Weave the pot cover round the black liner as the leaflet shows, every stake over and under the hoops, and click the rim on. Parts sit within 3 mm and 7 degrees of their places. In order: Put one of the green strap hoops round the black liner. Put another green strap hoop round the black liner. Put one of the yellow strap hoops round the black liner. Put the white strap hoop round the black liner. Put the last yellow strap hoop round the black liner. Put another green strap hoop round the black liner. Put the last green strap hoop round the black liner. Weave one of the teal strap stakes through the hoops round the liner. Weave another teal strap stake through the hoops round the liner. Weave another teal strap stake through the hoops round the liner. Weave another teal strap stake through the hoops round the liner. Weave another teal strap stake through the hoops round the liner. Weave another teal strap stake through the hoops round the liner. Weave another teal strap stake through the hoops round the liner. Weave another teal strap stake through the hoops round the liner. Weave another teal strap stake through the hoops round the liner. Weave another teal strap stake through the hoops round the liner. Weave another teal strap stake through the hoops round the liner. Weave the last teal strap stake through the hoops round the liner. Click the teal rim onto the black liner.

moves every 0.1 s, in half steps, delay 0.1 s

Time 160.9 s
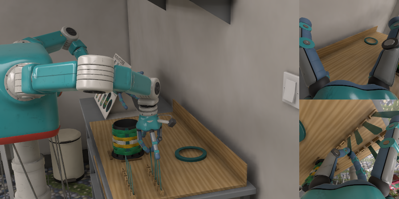C517 R492642552500600500403500477000t500494624i596500609m500507624r404500609e459561494 L480625682588514455477430432126t500594609i592500611m500406610r405500609e395570746

R496446508i495500504m500490494r505500504
R492434526500496500500t500507496i495500504r505500504
R488430548500492500500t500506497i495500504r505500504
R483436567500488500500i495500504r505500504
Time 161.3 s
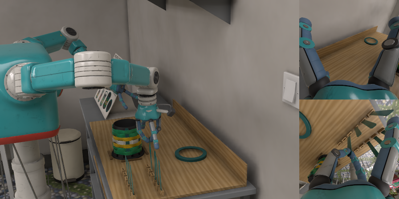C517 R492630556500600500403500475000t500495623i592500612m500506623r408500612e459556495 L480625682588514455477430432126t500594609i592500611m500406610r405500609e395570746

R481440579500484500500i495500504r505500504
R481440581500484500500i494500504r506500504e534476559
R479440583500486500500e531472562
R479440583500486500500
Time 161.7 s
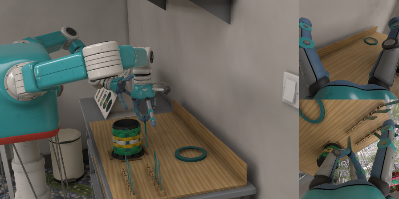C517 R489618571500600500406500466000t500495623i587500616m500506623r413500616e465553504 L480625682588514455477430432126t500594609i592500611m500406610r405500609e395570746

R480448584500484500500i496500502r504500502
R481456586500484500500i496500502r504500502
R479468590500486500500
R477480594500486500500i497500502r503500502
